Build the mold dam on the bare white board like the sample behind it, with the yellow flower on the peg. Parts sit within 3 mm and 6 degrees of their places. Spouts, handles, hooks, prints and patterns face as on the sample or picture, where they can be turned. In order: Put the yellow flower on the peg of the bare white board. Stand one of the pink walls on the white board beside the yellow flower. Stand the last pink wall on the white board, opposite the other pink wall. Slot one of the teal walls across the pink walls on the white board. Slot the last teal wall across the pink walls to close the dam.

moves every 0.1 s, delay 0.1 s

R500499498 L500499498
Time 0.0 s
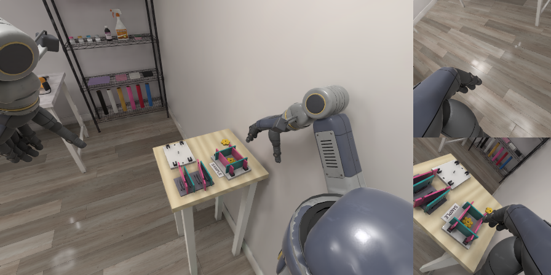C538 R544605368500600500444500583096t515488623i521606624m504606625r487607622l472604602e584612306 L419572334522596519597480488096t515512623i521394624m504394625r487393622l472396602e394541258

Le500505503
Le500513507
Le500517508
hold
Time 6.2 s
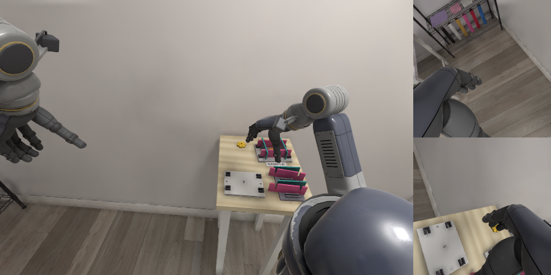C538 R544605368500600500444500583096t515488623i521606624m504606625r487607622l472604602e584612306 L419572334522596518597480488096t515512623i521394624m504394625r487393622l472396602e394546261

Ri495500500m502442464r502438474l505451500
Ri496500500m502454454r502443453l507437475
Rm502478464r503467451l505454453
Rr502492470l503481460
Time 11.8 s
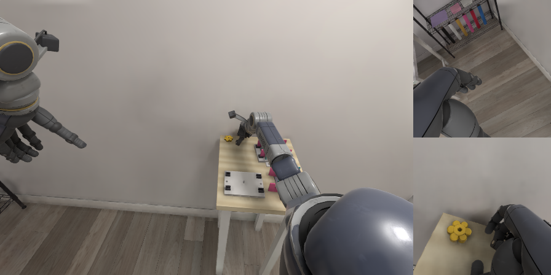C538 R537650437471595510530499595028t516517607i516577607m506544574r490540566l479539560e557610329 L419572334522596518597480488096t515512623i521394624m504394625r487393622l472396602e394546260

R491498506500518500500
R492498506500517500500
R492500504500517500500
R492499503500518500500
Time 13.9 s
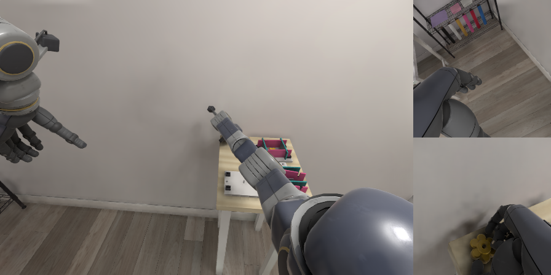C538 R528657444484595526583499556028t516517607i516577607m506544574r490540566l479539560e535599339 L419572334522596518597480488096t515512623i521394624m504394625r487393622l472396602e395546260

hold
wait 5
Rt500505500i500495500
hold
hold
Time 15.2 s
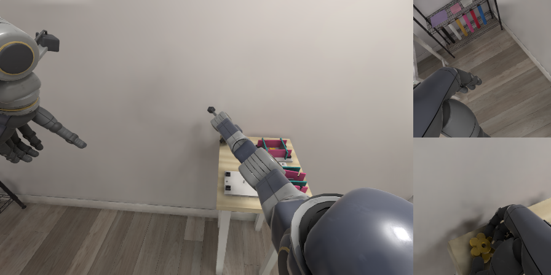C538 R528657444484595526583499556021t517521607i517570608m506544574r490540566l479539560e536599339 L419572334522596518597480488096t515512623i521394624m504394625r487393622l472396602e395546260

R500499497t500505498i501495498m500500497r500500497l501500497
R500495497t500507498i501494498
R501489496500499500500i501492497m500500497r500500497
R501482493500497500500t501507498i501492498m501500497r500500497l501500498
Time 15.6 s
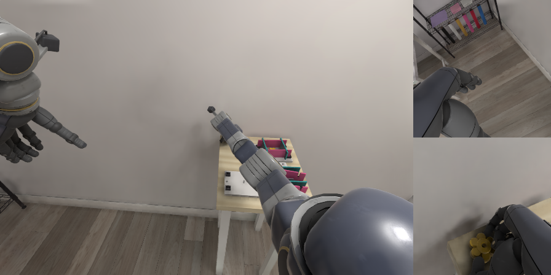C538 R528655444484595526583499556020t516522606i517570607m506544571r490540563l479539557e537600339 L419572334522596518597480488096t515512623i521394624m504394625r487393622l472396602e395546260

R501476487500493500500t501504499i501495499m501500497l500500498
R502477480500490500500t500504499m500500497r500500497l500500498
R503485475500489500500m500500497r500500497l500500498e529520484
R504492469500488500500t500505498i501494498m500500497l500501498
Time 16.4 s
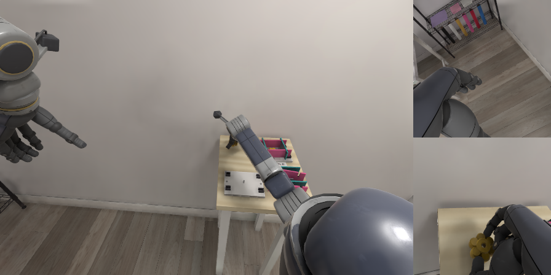C538 R531646417476595519558498582020t517522607i517570608m506544564r490541557l479540552e560621317 L419572334522596518597480488096t515512623i521394624m504394625r487393622l472396602e395546260

R505499446499482501500e516523457
R505500447499483501500t500508497r499501499l500501499e510522456
R505500448500483500500e504520455
R505500452500483500500
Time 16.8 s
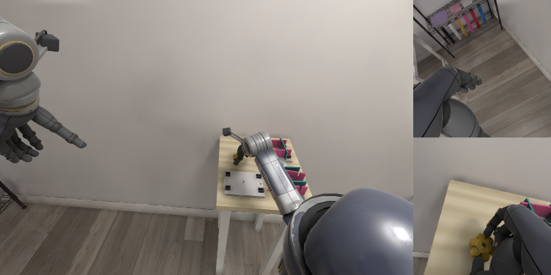C538 R533646394472595512535498594021t517522607i517570608m506545563r490542556l478542551e565632296 L419572334522596518597480488096t515512623i521394624m504394625r487393622l472396602e394546261

R504500458499484500500r500502499
R503501465499486500500
R503504470499489500500
R503506475499492500500t500507498i501492497e482510479
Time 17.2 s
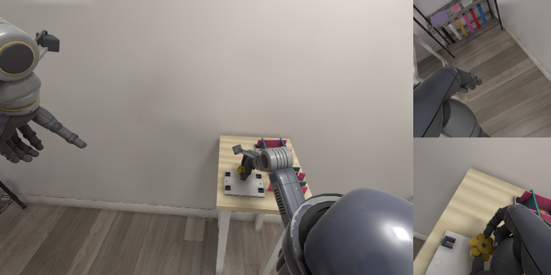C538 R534647378470595506515499599021t517522607i517570608m506545563r490543556l478542551e560637283 L419572334522596518597480488096t515512623i521394624m504394625r487393622l472396602e394546261

R502506480500494500500t500506498i501493498e477510484
R501505487500496500500t500503498i501496498e482507490
R501502494m500500501r500499501l500500501
R500500498m500500502r500499502l501500501
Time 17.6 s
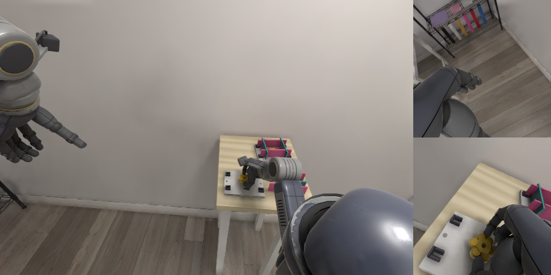C538 R535649373470595504509499600021t517522607i517571608m506545563r490543556l478542551e553640277 L419572334522596518597480488096t515512623i521394624m504394625r487393622l472396602e395546261

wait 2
R500499499
hold
R500500500
hold
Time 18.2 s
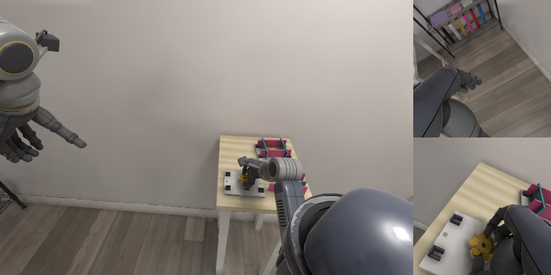C538 R535649373470595504509499600021t517522607i517571608m506545565r490542557l479542552e553640278 L419572334522596518597480488096t515512623i521394624m504394625r487393622l472396602e395546261

hold
hold
R500499500501500497500
R501499501501501495500
R500499500501501496500
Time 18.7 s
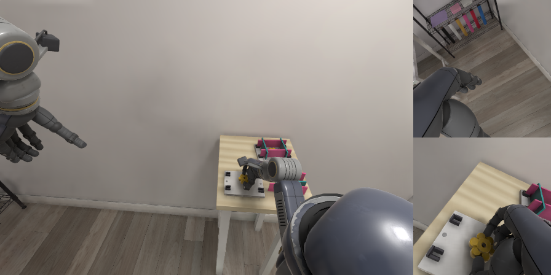C538 R535649373472596505509498600021t517522607i517571608m506545565r490542557l479542552e553640278 L419572334522596518597480488096t515512623i521394624m504394625r487393622l472396602e395546261

R500501499
R500503499e493502499
R500505499e491502499
R499506498e493501498
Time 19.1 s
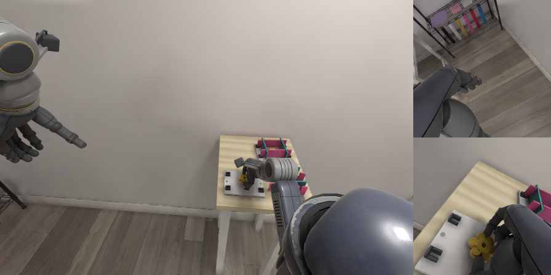C538 R535650374475597505510497599021t517522607i517571608m506545565r490542557l479542552e551641277 L419572334522596518597480488096t515512623i521394624m504394625r487393622l472396602e395546261

R500506498
R501506499
R501506499
hold
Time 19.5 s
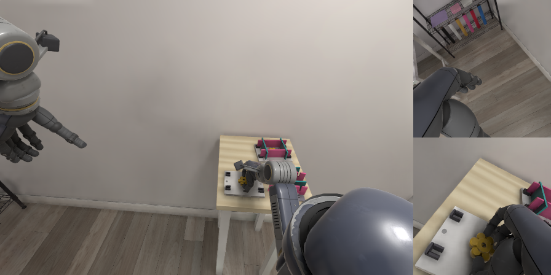C538 R535653374475597505510497599021t517522607i517571608m506545565r490542557l479542552e549641276 L419572334522596518597480488096t515512623i521394624m504394625r487393622l472396602e395546261

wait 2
Rt499501499i500497499
Rt500500501i500499500
Rt500498500i500502500
Rt500497500i500503500
Rt499496500i499505500
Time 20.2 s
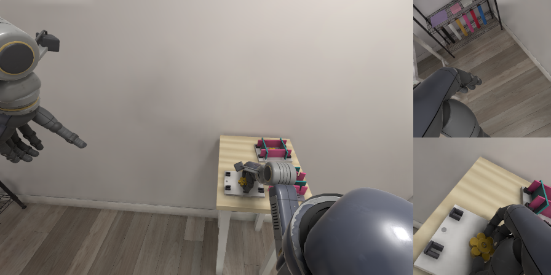C538 R535654374475597505510497599022t517521607i517572608m506545565r490542557l479542552e548641276 L419572334522596518597480488096t515512623i521394624m504394625r487393622l472396602e395546261

Rt499496500i499505500m500500502r500499501l500499501
Rm500499505r500500503l500498503
Rt499499500m500499505r500500504l501498503
R500496499t500499500m500499504
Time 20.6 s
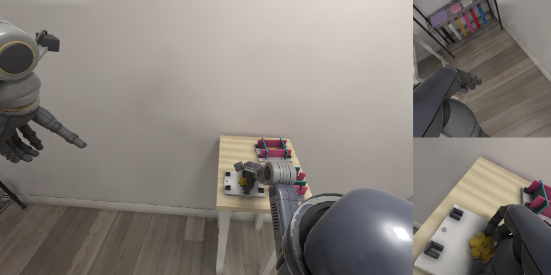C538 R535654374475597505510497599029t516517607i516577608m506544568r490542559l478540554e548641276 L419572334522596518597480488096t515512623i521394624m504394625r487393622l472396602e395546261

R500489499r500500502l500500502
R501480499m500500503r500500502l500500503
R503473498m500500503
R506468497m500500503r500500502l501499502
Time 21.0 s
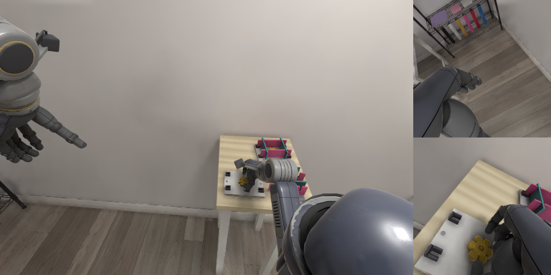C538 R536648374475597505510497599029t516517607i516577608m506544571r490542562l479539557e553640279 L419572334522596518597480488096t515512623i521394624m504394625r487393622l472396602e395546261

R509466496l500500502
R509470495m500500501r500499501
R507478496r500499501
R504487498r500499501
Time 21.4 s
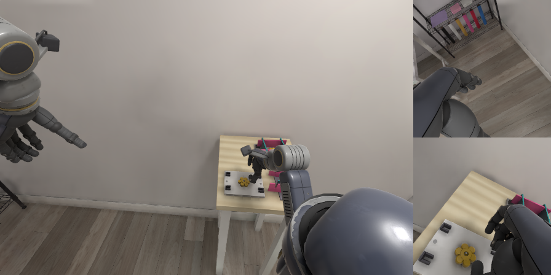C538 R539635372475597506510497599029t516516607i516577608m506544574r490542564l478539559e559637286 L419572334522596518597480488096t515512623i521394624m504394625r487393622l472396602e394546261

R502494499r500499501
Rr500499501
Rr500499501
hold
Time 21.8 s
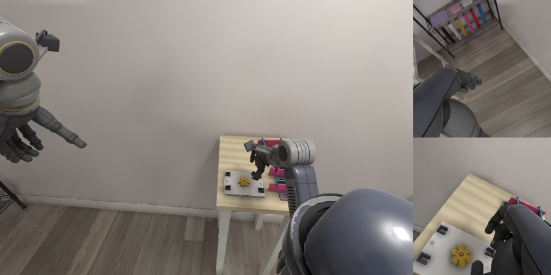C538 R540633372475597505510497599029t516516607i516577608m506544574r490540566l478539559e560636286 L419572334522596518597480488096t515512623i521394624m504394625r487393622l472396602e395546261

Rt500500501i500501502m500500501
Rt501496508i500507510m499501512
Rt503487515i502517516m498514535
Rt499477515i505524514m499537547
Rt498477509i506518507m501558538
Rt498485502i506508501m502546518
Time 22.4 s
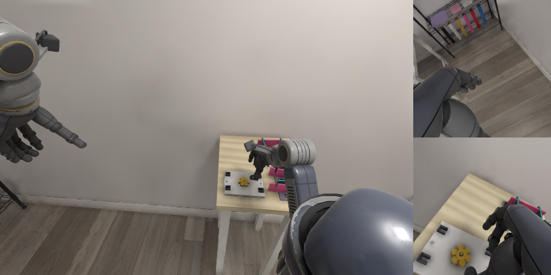C538 R540633372475597505510497599067t517500623i519600625m504564616r490540566l478539559e560636286 L419572334522596518597480488096t515512623i521394624m504394625r487393622l472396602e395546261

Rt499494500i504503500m501528503
Rt500497499i502503499m500512499
hold
hold
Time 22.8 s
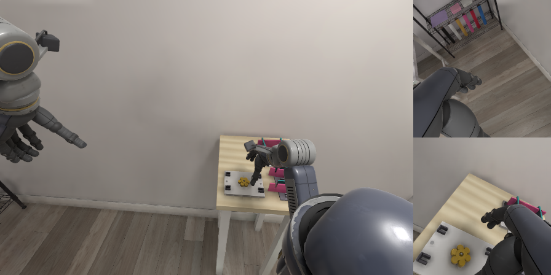C538 R540633372475597505510497599096t515489623i524605624m506604625r490540566l478539559e560636286 L419572334522596518597480488096t515512623i521394624m504394625r487393622l472396602e395546261

hold
R502498497500500498500t500513501i500488501m500491500
R504498496499500495500t500518501i500484501m500487500
R506498496499501493500i500485501m500487500
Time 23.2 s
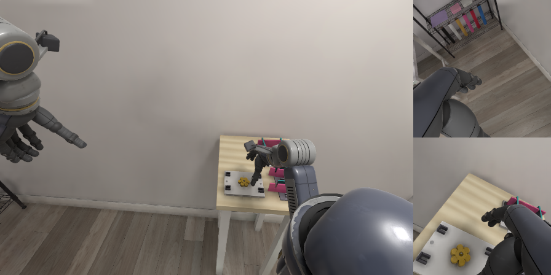C538 R541632371477597505510497599091t516494624i523599625m506602625r490540566l478539559e561636287 L419572334522596518597480488096t515512623i521394624m504394625r487393622l472396602e395546261

R508498496500501492500t499514500i500488500m500487500
R509498496500501491500t499515500i500487500m500488500e507496502
R508498495499501491500t500515500i500488500m500488500
R508498495499501491500t500512500i500488500m500488500
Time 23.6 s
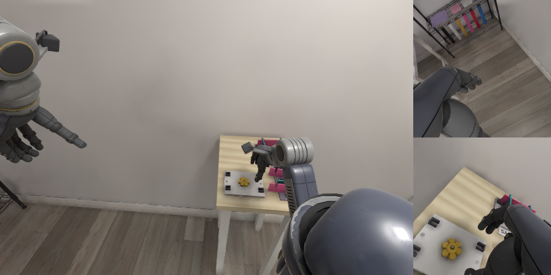C538 R545632370489599504511497599055t515514624i524582625m506585625r490540566l478539559e563635288 L419572334522596518597480488096t515512623i521394624m504394625r487393622l472396602e395546261

R508499496499500491500t500509500i500488500m500488500
R507499496499500491500t500508500i500488500m500488500
R507500496499501491500t500508500i500488500m500488500
R506500496500501490500t500509500i500495500m500489500
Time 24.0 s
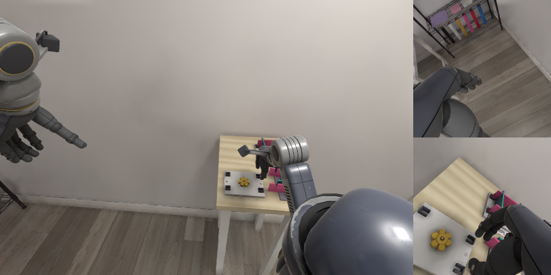C538 R549632369503600502512497599029t515525624i524567625m506571625r490540566l478539559e565634288 L419572334522596518597480488096t515512623i521394624m504394625r487393622l472396602e394546261

R506500496500501490500t500502500i500495500m500495500
R506501496499501491500t500503500m500495500
R507502496499501491500t500499500i500499500m501500500
R508503496499500491500t501505499i500497499m500497499r500500499
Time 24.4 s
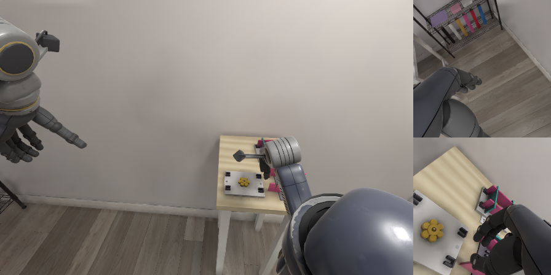C538 R552633367517599501513497599016t515531624i524561626m506562625r490540566l478539559e565634288 L419572334522596518597480488096t515512623i521394624m504394625r487393622l472396602e395546261

R509504495499500491500t500501500i500499500m500499500r500501500
R508505495500501491500t501505499i500496499m500497499r500500499
R507505495500501491500t500500501i500501501m500500501r500500501
R507506496499501491500t500503500i500499500m500499500r500500501
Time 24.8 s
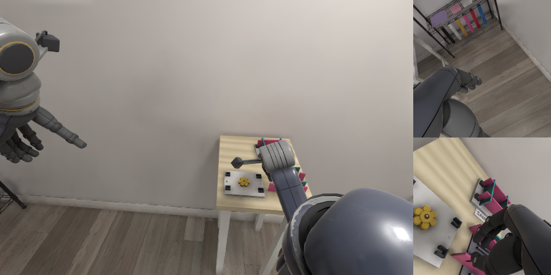C538 R556635366530595500513496599011t515534624i524559625m506560625r490540565l478539559e563635285 L419572334522596518597480488096t515512623i521394624m504394625r487393622l472396602e394546261

R506507497499501492500t500499501i500502501m500501501
R504506497500500493500i500501500e500501495
R503504497500500495500e501501497
Re500500499
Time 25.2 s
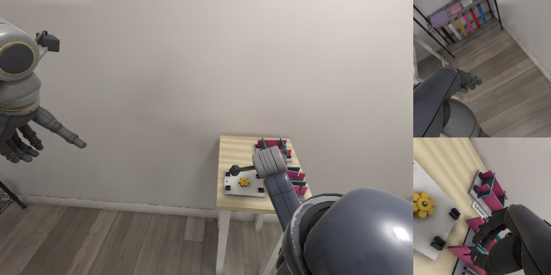C538 R559637365541591498513496599012t515534625i524560626m506561625r490540566l478539559e563636283 L419572334522596518597480488096t515512623i521394624m504394625r487393622l472396602e395546261

hold
hold
hold
R500504499500499499500
R500508499e487506492
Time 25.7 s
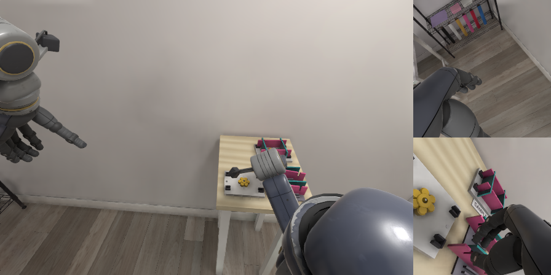C538 R559638365542591498513496599012t515533625i524561626m506561625r490540566l478539559e562637282 L419572334522596518597480488096t515512623i521394624m504394625r487393622l472396602e395546261

R500510499e483508490
R500511499e484507490
R500510499e485506490
R500509498e487505492
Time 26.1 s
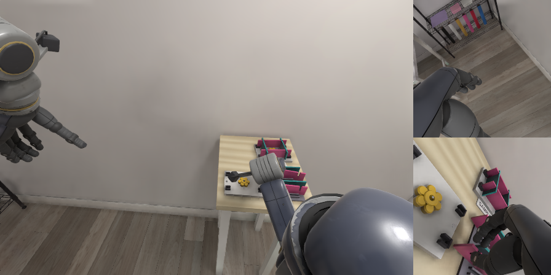C538 R559643365543590498513496599012t515533625i524561626m506561625r490540566l478539559e555640278 L419572334522596518597480488096t515512623i521394624m504394625r487393622l472396602e395546261

R500505498e492503495
Re498501499
hold
hold
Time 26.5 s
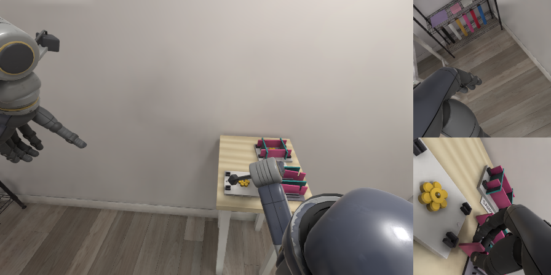C538 R559645365543590498513496599012t515533625i524561626m506561625r490540566l478539559e553640277 L419572334522596518597480488096t515512623i521394624m504394625r487393622l472396602e395546261

Rt500506500i500494500m500495500
hold
Rt500506500i500494500m500494500
Rt500506500i500494500m500494500
R500495499t500501499i500499499m500494499
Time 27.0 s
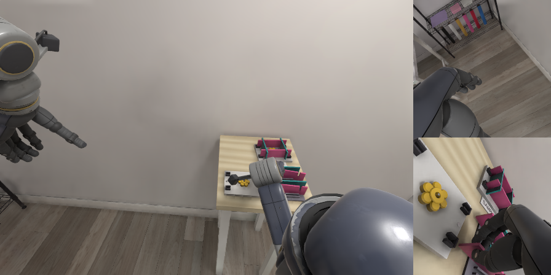C538 R559645365543590499513496599002t515538625i524555626m506555626r490540566l478539559e553640277 L419572334522596518597480488096t515512623i521394624m504394625r487393622l472396602e395546261

R500488499t501510497i499495498m500496498r500500499e503498509
R499481500t502519492i498493496m499494495r500500497l501500498e507496515
R496475501t502525490i497490496m499492495e516492523
R487475505500499499500m499491494r500500497l501501497e519489531
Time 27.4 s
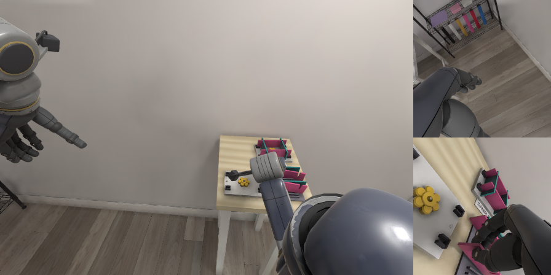C538 R559637365543590499513496599000t515540624i524554625m506555625r490540564l479539558e557638283 L419572334522596518597480488096t515512623i521394624m504394625r487393622l472396602e395546261

R473481511t502522491i497489496m499489495r500500497e514487538
R462489517500499499500r500500497l500500498e506485541
R456495520500498499500r500500497l500500498e498485541
R455498520500498499500e492486539
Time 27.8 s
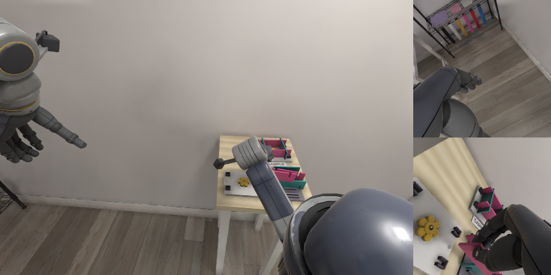C538 R544632373544590499510496599000t515540624i523555626m505555626r490540561l479540555e560632300 L419572334522596518597480488096t515512623i521394624m504394625r487393622l472396602e394546261

R456499520500498499500m500490494r500500497l500501498e487486537
R460503518e485488529
R467509514500499499500
R477513509r500501498l500501498
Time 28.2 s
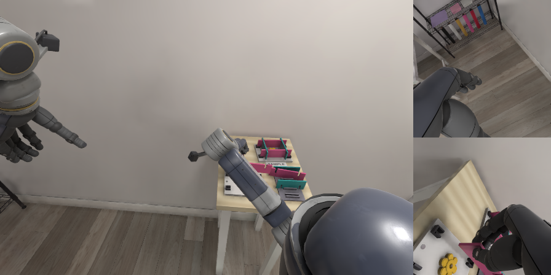C538 R527634381546589500508496600000t515540624i523554626m505555625r490540558l478541553e554627312 L419572334522596518597480488096t515512623i521394624m504394625r487393622l472396602e395546260

R487513505501499500500
R494510502
R498505499r499501499
hold
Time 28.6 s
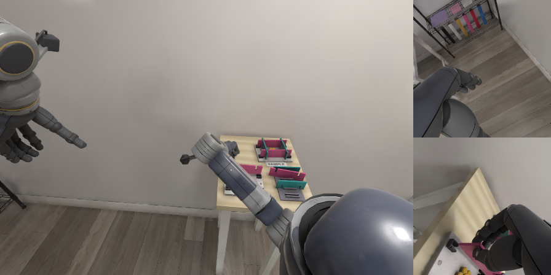C538 R523639383546589501508495600000t515540624i523554626m505555625r490541557l478542551e552628312 L419572334522596518597480488096t515512623i521394624m504394625r487393622l472396602e395546260

hold
Rr500502499
hold
hold
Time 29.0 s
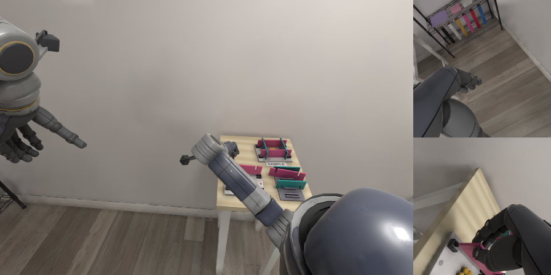C538 R523639383546589501507495600000t515540624i523554626m505555625r490543556l478542551e552628312 L419572334522596518597480488096t515512623i521394624m504394625r487393622l472396602e395546260

R500499499500500499500
R499501499500500496500
R499504499500500493500
R499504499
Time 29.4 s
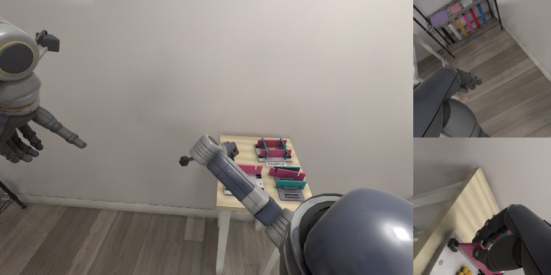C538 R523640383551586500507495600000t515540624i523554626m505555625r490543556l478542551e552628313 L419572334522596518597480488096t515512623i521394624m504394625r487393622l472396602e395546261

R499503499
R499504499500500499500
R500505499
R499505499500500499500
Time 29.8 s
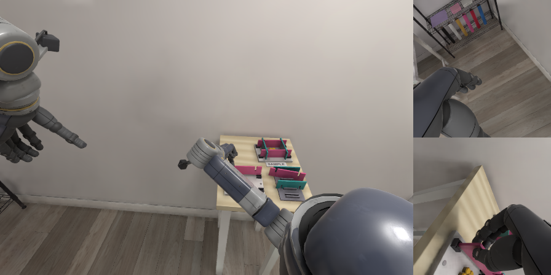C538 R522642383553585500507495600000t515540624i523554626m505555625r490543556l478542551e551628312 L419572334522596518597480488096t515512623i521394624m504394625r487393622l472396602e395546261

R498504499
R499503499500500501500
R501501498500500503500
R502500498500500503500
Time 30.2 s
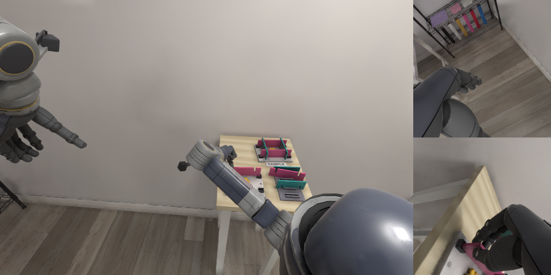C538 R522643383551586500507495600000t515540624i523554626m505555625r490543556l478542551e551629311 L419572334522596518597480488096t515512623i521394624m504394625r487393622l472396602e395546260

R502499499500500503500
hold
R500499499501500501500
hold
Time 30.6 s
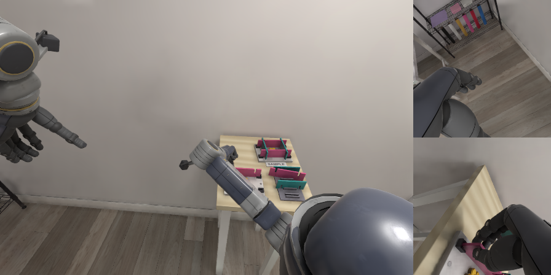C538 R523643383549587500508495600000t515540624i523554626m505555625r490543556l478542551e551629310 L419572334522596518597480488096t515512623i521394624m504394625r487393622l472396602e395546260

hold
Rt501511497i499494498m500495498
R500498499t499500500i500499500m500499500
Rt500499500i500502500m500502500
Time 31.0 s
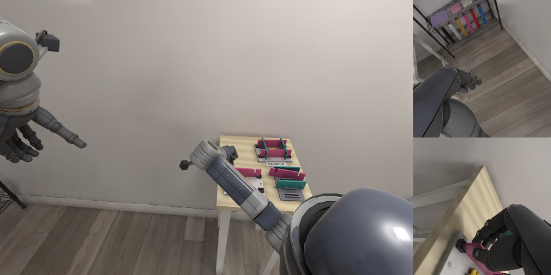C538 R523643383548587501508495600001t514539625i523555626m505555626r490543556l478542551e552629310 L419572334522596518597480488096t515512623i521394624m504394625r487393622l472396602e395546261

R500496498t500498500i500503500m500503500
R501490498t500497499i500504499m500504499
R502484499500500501500t500495500i500505500m500505500r500499502l500499501
R510479499501500504500m500503500r500496503l500500503
